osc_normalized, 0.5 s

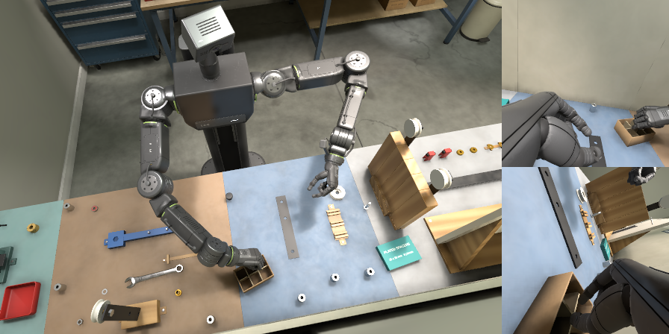R 653 41 57, 41 21 -89, -21 97 13, 5, tips 12 27 104, 13 52 106, 5 37 62, -8 34 55, -18 33 50. L 472 273 193, 21 -79 -57, -97 -26 0, 8, tips 13 -25 105, 13 -54 105, 5 -37 62, -8 -34 55, -18 -33 50. Base. Camera 827 41 1098, -48 4 -88, 17 98 -5

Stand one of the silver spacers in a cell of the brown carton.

[0.002, 0.002, 0.024, 0.000, 0.000, 0.000, 0.88, 0.000, 0.000, 0.000, 0.000, 0.000, 0.000, 0.000, 0.000, 0.000, 0.000, 0.000, 0.000, 0.000, 0.000, 0.000, 0.000, 0.000, 0.000, 0.000, 0.000, 0.000, 0.81, 0.000, 0.000, 0.000, 0.000, 0.000, 0.000, 0.000, 0.000, 0.000, 0.000, 0.000, 0.000, 0.000, 0.000, 0.000, 0.000, 0.000, 0.000]
